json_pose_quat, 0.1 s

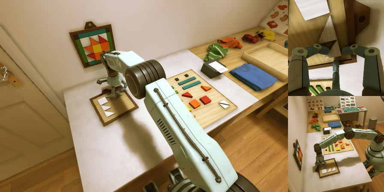R 638 87 21, -3 -1 -100, 81 -59 -2, 36, tips 0 -26 132, 22 13 133, -23 13 133. Base. Camera 45 177 664, 58 -27 -77, -43 -90 0
{"arm": {"position": [0.638, 0.087, 0.021], "rotation": [0.001, -0.891, -0.453, 0.016], "gripper": 0.036, "thumb": [0.000, -0.026, 0.132], "index": [0.022, 0.013, 0.133], "middle": [-0.023, 0.013, 0.133]}, "base": [0.000, 0.000, 0.000]}

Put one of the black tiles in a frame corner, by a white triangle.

{"arm": {"position": [0.638, 0.087, 0.040], "rotation": [0.003, -0.891, -0.453, 0.006], "index": [0.022, 0.012, 0.133]}}
